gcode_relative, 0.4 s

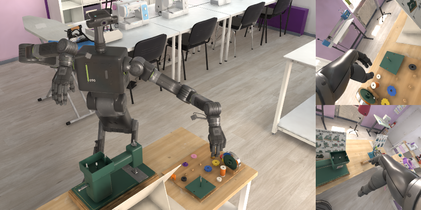R 504 10 535, 0 0 -100, 100 0 0, 96, tips 15 -12 123, 21 106 124, 4 106 125, -13 107 122, -28 104 102. L 404 688 202, 0 0 -100, -95 -32 0, 20, tips 15 -29 125, 24 -64 125, 6 -64 125, -10 -40 66, -21 -39 60. Base. Camera 1722 621 1280, -84 -14 -52, -16 99 -1

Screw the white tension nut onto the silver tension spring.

T2 G91 G1 X-4.4 Y39.1 Z-11.1 A-0.2 B-0.4 C2.0 S20.5
